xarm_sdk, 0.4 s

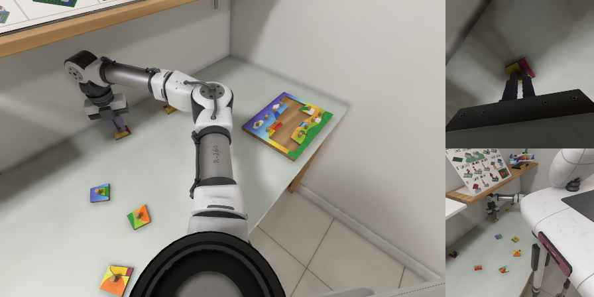R 786 253 24, 0 0 -100, 16 -99 0, 11. Base. Camera 245 -14 507, 62 -11 -77, -18 -98 0
arm.set_servo_cartesian([786.3, 253.3, 24.4, 179.9, 0.2, 8.9])
arm.set_gripper_position(82)
base.move(0.0, 0.0, 0.0)

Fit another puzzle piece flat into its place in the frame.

arm.set_servo_cartesian([786.3, 247.2, 49.1, 179.9, 0.2, 9.4])
arm.set_gripper_position(0)
base.move(-0.2, -0.1, 0.0)
